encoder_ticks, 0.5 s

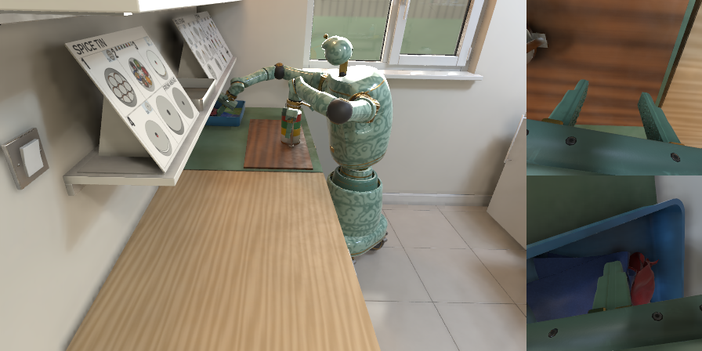R joints 120 44 -113 74 -120 64 -56, 749 -359 55, 52 -12 -84, 82 -20 54, 0. L joints 126 50 -91 127 136 -111 94, 461 185 132, 13 0 -99, 34 94 4, 64. Torso joints 152. Base. Camera 830 1580 676, -16 -87 -47, -99 17 2
3414,2544,760,2888,682,2778,1405,0,3482,2614,1016,3498,3591,779,3121,64,152,0,0,2048

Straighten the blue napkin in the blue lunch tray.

3482,2624,741,3074,558,2807,1528,0,3482,2614,1015,3499,3590,779,3121,64,152,0,0,2048
